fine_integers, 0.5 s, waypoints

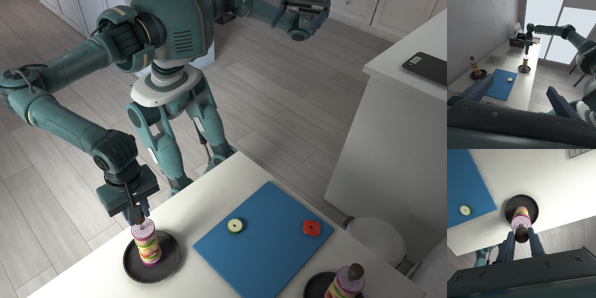R 423 -505 221, 0 1 -100, -21 -98 -1, 27. L 403 98 435, 11 -93 -36, -99 -7 -12, 110. Base. Camera 829 -681 853, -45 52 -72, 75 66 0
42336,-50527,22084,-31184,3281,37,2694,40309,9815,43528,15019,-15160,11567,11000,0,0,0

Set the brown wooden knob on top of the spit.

42345,-50480,20855,-31255,3155,99,28,40304,9811,43529,15017,-15161,11566,11000,-24,35,2
